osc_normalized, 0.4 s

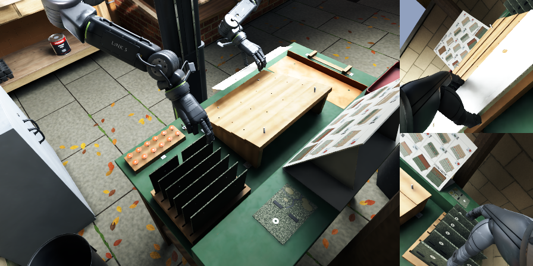R 492 -392 1065, 0 0 -100, 100 0 0, 81, tips 13 -11 103, 20 89 104, 5 90 105, -8 34 56, -18 32 50. L 297 69 932, 33 10 -94, -94 1 -33, 58, tips 13 -4 105, 18 -76 105, 4 -73 105, -10 -78 102, -23 -74 92. Base. Camera 892 -677 1625, -53 38 -76, 65 75 -8

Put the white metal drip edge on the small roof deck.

[-0.001, -0.002, 0.000, 0.000, 0.000, 0.000, -1.00, 0.000, 0.000, 0.000, 0.000, 0.000, 0.000, 0.000, 0.000, 0.000, 0.000, 0.000, 0.000, 0.000, 0.000, 0.000, -0.003, -0.474, -0.091, 0.004, -0.098, -0.002, -0.09, 0.000, 0.037, 0.012, -0.003, -0.016, 0.006, 0.000, -0.013, 0.008, 0.000, -0.009, 0.002, 0.000, 0.000, 0.000, 0.000, 0.000, 0.000]
